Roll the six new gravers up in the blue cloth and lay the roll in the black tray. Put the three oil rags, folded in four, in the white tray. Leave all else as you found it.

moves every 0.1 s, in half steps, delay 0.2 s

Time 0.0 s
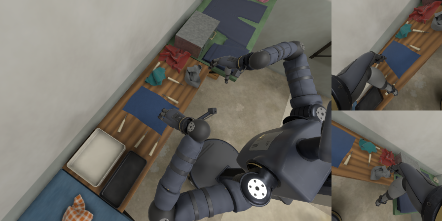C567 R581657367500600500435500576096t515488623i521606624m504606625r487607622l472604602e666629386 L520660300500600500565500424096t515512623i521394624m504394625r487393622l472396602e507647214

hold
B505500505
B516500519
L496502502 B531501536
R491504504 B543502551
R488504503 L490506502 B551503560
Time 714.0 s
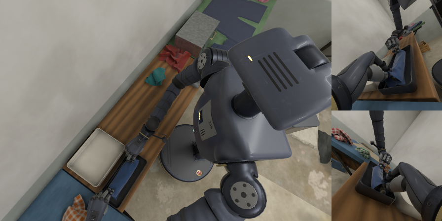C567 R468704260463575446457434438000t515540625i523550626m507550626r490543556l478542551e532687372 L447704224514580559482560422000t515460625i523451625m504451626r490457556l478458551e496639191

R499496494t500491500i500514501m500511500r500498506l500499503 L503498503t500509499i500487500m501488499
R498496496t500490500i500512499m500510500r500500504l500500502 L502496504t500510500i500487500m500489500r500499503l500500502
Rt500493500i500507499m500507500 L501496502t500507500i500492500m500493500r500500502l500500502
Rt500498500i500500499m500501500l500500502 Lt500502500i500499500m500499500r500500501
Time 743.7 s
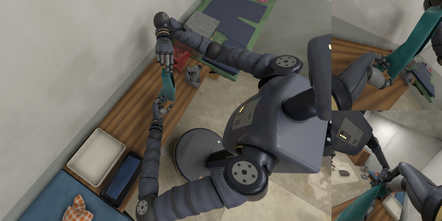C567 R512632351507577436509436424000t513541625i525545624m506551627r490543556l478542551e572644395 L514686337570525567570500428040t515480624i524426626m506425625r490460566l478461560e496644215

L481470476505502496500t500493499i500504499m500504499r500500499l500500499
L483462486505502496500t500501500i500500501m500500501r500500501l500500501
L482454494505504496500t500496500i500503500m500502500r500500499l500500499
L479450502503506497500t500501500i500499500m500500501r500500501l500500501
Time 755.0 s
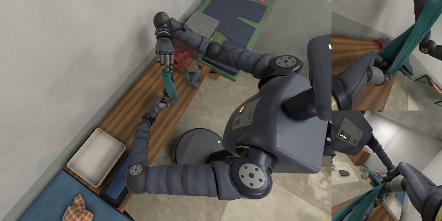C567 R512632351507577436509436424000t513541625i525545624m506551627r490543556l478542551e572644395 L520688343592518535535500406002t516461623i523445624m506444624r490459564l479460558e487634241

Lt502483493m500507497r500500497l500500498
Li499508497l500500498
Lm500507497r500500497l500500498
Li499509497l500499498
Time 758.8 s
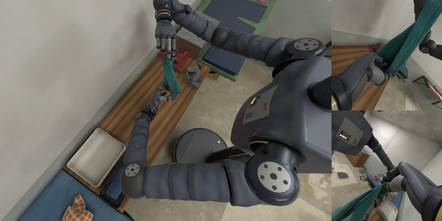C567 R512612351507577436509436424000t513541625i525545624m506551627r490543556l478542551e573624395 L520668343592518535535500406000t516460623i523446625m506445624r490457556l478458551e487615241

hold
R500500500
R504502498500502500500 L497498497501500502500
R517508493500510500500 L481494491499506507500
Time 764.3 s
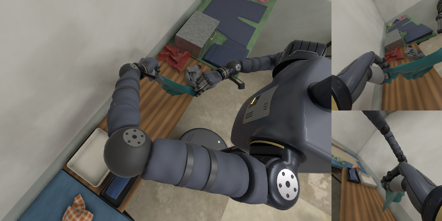C567 R549652335435564460445423466000t513542625i525546624m506551627r490543556l478542551e669643386 L497648352520596519474524406000t516460623i524445625m506446624r490457556l478458551e486573248

R522516510500490500500 L512520441512482502500
R517518510501492497500 L513522444512486502500
R515520509501492497500 L517520447511488500500
R514520507501492497500 L519520448509488501500
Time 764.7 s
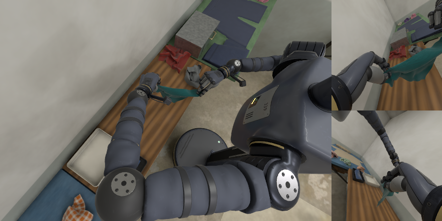C567 R554656337438564455448423462000t513542625i525546624m506551627r490543556l478542551e673644381 L499652339515594531488533407000t516460623i524445625m506446624r490457556l478458551e486578231

R514520507501492497500 L519520448510488502500
R514520507502492499500e503496501 L521522447510488502500
R511520506502492499500 L524522449510486502500
R509520505501492497500 L525520452510486502500
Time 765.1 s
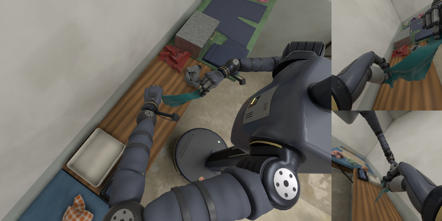C567 R557660339442566452449424459000t513542625i525546624m506551627r490543556l478542551e674644379 L503657328511591540496541409000t516460623i524445625m506446624r490457556l478458551e489586215

R504520505501492497500 L526520454510488502500
R502520506503490497500 L528522453510488502500
R500520504503490497500 L532524452510486502500
R500520504502492499500 L534522453509484505500e540540446
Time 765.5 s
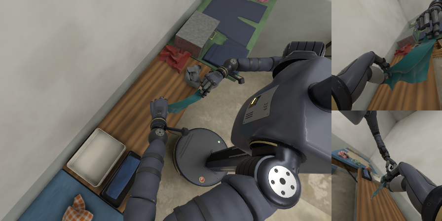C567 R559665340446567449451426455000t513542625i525546624m506551627r490543556l478542551e672644380 L509662317504588548504547412000t516460623i524445625m506446624r490457556l478458551e495597201

R498520505502492499500 L535520455509482507500e538532456
R496520506501490497500 L536522456509482505500e534528463
R494522507501490497500 L535524459509484505500e529524472
R493524505502490499500 L534526462509486505500
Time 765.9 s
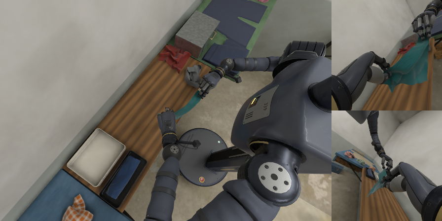C567 R559669340450568447454427450000t513542625i525546624m506551627r490543556l478542551e669646382 L516666307494584553514554417000t516460623i524445625m506446624r490457556l478458551e504605190

R491530504504490498500 L533532464508486503500
R491536504503490497500 L529538466507486501500
R489540505503492497500 L525542472505488502500
R488540503502492499500 L522542480505490502500
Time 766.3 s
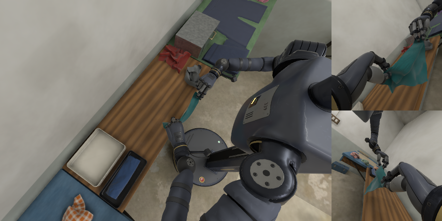C567 R557676341455570444457428445000t513542625i525546624m506551627r490543556l478542551e663650382 L523673299485580557521559422000t516460623i524445625m506446624r490457556l478458551e509611187

R492524501t504523490 L512526488503494501500
L505508496
R500500500502500499500
hold
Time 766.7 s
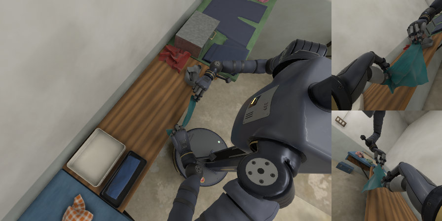C567 R555682342458570442459429443000t513542625i525546624m506551627r490543556l478542551e659653381 L527679295480578559525562426000t516460623i524445625m506446624r490457556l478458551e509615188

hold
hold
hold
hold
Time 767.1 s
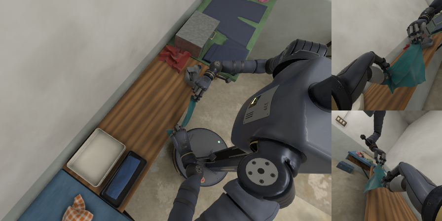C567 R555682342459571443459429443000t513542625i525546624m506551627r490543556l478542551e659653382 L527679295480579559525562426000t516460623i524445625m506446624r490457556l478458551e509615188

hold
hold
hold
hold
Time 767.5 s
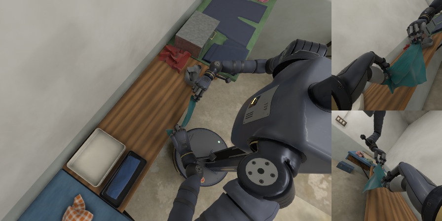C567 R555682342459571443459429443000t513542625i525546624m506551627r490543556l478542551e659653382 L527679295480579559525562426000t516460623i524445625m506446624r490457556l478458551e509615188

hold
hold
hold
hold
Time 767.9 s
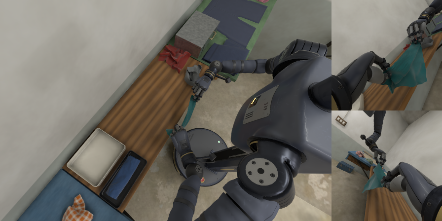C567 R555682342459571443459429443000t513542625i525546624m506551627r490543556l478542551e659653382 L527679295480579559525562426000t516460623i524445625m506446624r490457556l478458551e509615188

hold
hold
hold
hold
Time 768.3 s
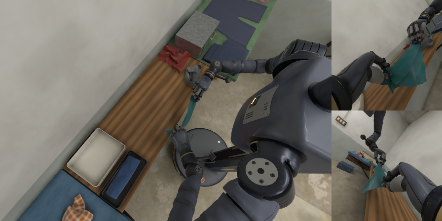C567 R555682342459571443459429443000t513542625i525546624m506551627r490543556l478542551e659653382 L527679295480579559525562426000t516460623i524445625m506446624r490457556l478458551e509615188

R492514506 L490512507
R481526512 L481524511497500499500
R473522518 L474522515495500498500
R469514520500498500500 L469514520495500498500
R468508522500496500500 L467506520492500497500e484494518
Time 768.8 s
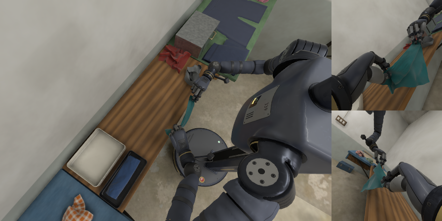C567 R552686343458571443459429443000t513542625i525546624m506551627r490543556l478542551e655655381 L524683296481580557526561425000t516460623i524445625m506446624r490457556l478458551e508617190

R468504522498496501500 L466502521489500496500
R467506520498496501500 L466504521488500497500
R467508520498496501500 L467506520488500497500
R467512520498496501500 L467510520489500496500
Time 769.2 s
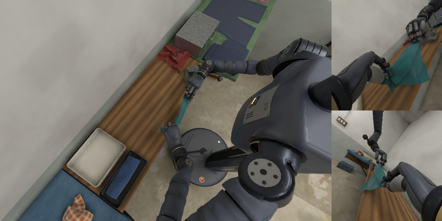C567 R545687348460570441461428442000t513542625i525546624m506551627r490543556l478542551e646658382 L517685301483584552527555421000t516460623i524445625m506446624r490457556l478458551e504615194

R467516520e458506509 L469514520489500496500
R469518520501498502500 L469516520488500498500
R473520518499496503500 L471518519488500497500
R474524515498496501500 L473522518488500497500e476492536
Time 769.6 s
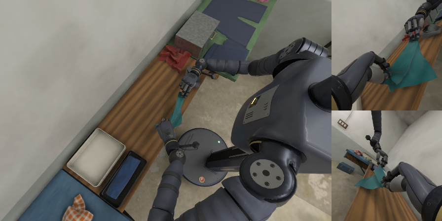C567 R538691352461569439462427442000t513542625i525546624m506551627r490543556l478542551e637660383 L510688305485588545529547417000t516460623i524445625m506446624r490457556l478458551e500615199

R475524517500496500500 L475524517488500497500
R475526517498496501500 L475524517485500496500
R478530514498496501500 L476528515485500496500
R480534513 L480532513488500497500
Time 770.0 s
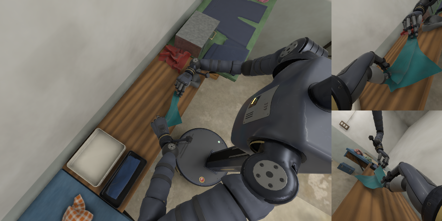C567 R532696356462568437465426442000t513542625i525546624m506551627r490543556l478542551e627661383 L504693309488593536530538412000t516460623i524445625m506446624r490457556l478458551e495613207

R481536512502496499500 L481534512488500497500
R484534509 L485534511488500497500
R488530507 L487530510490500498500
R495518504 L493518505
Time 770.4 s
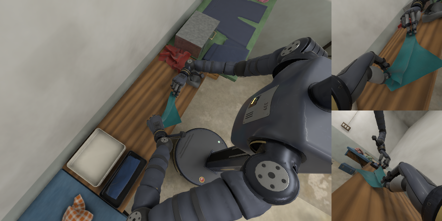C567 R527703358464567435467426442000t513542625i525546624m506551627r490543556l478542551e617662381 L499700312491596526531528409000t516460623i524445625m506446624r490457556l478458551e492614215

hold
R500500500501498502500
hold
hold
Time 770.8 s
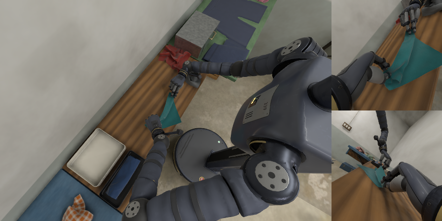C567 R526707359464567435467426441000t513542625i525546624m506551627r490543556l478542551e614662381 L498704313492597523531525408000t516460623i524445625m506446624r490457556l478458551e491614217

hold
Lt501487496i499507498m499506498r500501502l500501501
Lt500497499i499500500m500499500r500502506l500501503
Lt499505501i500496500m500496501l501503506
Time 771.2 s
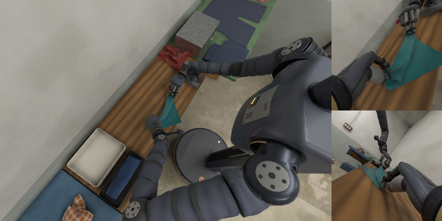C567 R526707359464567435468426441000t513542625i525546624m506551627r490543556l478542551e614662381 L498704313492597523531525408000t516460623i524445625m506446624r490457556l478458551e491614217

Lt499506501i500496500m500495501l501502507
Lt499506501i500497500m500496501r500500502
Lt499505500i500496500m500496500r500500502
Lt500503500r500500502
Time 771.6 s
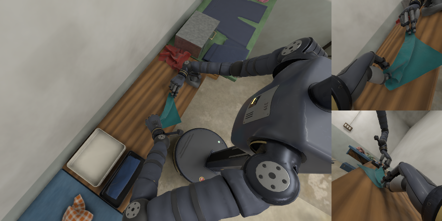C567 R526707359464567435468426441000t513542625i525546624m506551627r490543556l478542551e614662381 L498704313492597523531525408008t515465624i524441625m506441625r490459562l479461558e491614217

Lr500500502
Lr500500502
Lt500503500i500498500m500497500
hold
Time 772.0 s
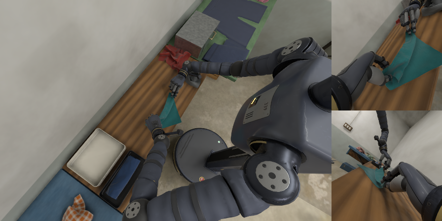C567 R526707359464567435468426441000t513542625i525546624m506551627r490543556l478542551e614662381 L498704313492597523531525408015t515468624i524438625m506438625r490459565l479461559e491614217

Lt500502500r500501501
hold
Lt500503500i500497500m500498500r500500501
hold
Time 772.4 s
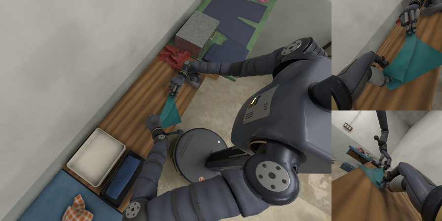C567 R526707359464567435468426441000t513542625i525546624m506551627r490543556l478542551e614662381 L498704313492597523531525408020t515471624i524436625m506435625r490460566l479461559e491614217

Lt500502500m500498500
hold
Lt500503500i500497500m500497500
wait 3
L500496500t500503500i500498500m500497500
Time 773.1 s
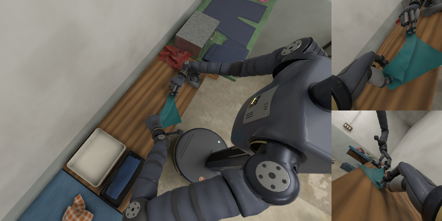C567 R526707359464567435468426441000t513542625i525546624m506551627r490543556l478542551e614662381 L498704313492597523531525408030t515476624i524431625m506431625r490460566l479461559e491614217

L500478496504498500500
L502460490510496502500t500504500i500496500m500496500e505486472
L505454487513494505500m500497500
L508458488516494506500t501504500i500496500m500496500
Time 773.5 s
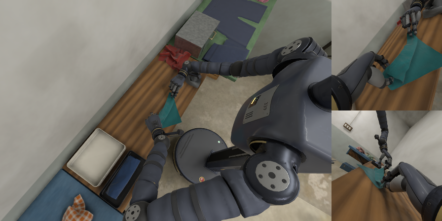C567 R526707359464567435468426441000t513542625i525546624m506551627r490543556l478542551e614662381 L498699312491596527532528410035t514478624i524428625m506428625r490460566l479461559e492613214

L512472488518496506500
L519486488518496507500t500504500i500497500m500497500
L525492487521494508500
L529494486524496509500t500503500i500497500m500497500
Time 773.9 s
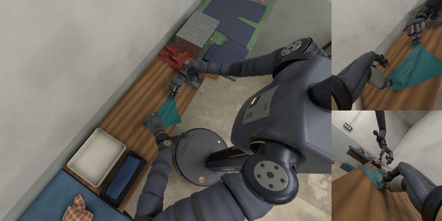C567 R526707359464567435468426441000t513542625i525546624m506551627r490543556l478542551e614662381 L501692309484591538534541415043t515482624i524424625m506424625r490460566l479461559e497615205

L532496484526496511500
L539496483526496511500t500503500i500497500m500497500
L540498483526496511500e520528491
L540500483526494511500t500503500i500497500m500497500
